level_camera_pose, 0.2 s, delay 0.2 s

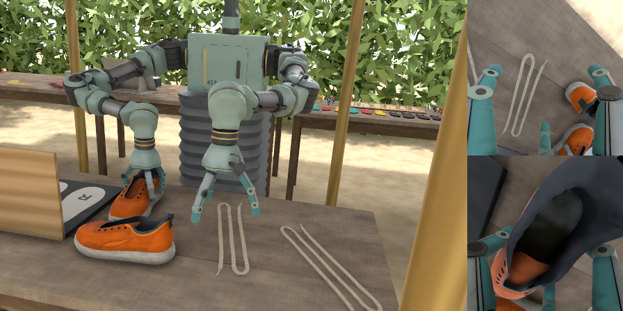R -251 500 1090, 0 100 1, 99 0 -17, 82, tips 0 -62 146, 34 28 146, -29 29 145. L -13 389 786, -2 99 -10, -61 -9 -79, 142, tips 0 82 147, 71 -41 147, -71 -41 147. Base. Camera 535, 1 32 95, 100 -5 0
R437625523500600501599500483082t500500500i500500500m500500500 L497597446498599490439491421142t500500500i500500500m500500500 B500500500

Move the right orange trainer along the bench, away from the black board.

R438623522500600501599500483068t500525499i491486498m511481496 L497598446498599490439491421136t500492500i492504500m507504500
